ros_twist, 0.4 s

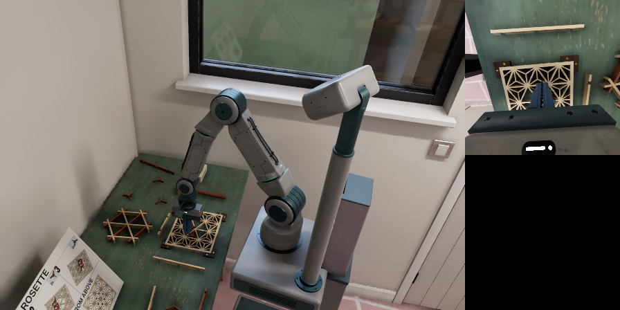R 415 34 918, -2 11 -99, 99 15 0, 2. Base. Camera -64 968 2064, 25 -76 -59, -94 -35 5

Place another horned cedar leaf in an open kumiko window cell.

twist: {linear: {x: -0.080, y: -0.075, z: -0.059}, angular: {x: 0.00, y: 0.00, z: 0.02}}
gripper: {position: 0.000}
cmd_vel: {linear: {x: 0.000, y: 0.000}, angular: {z: 0.000}}
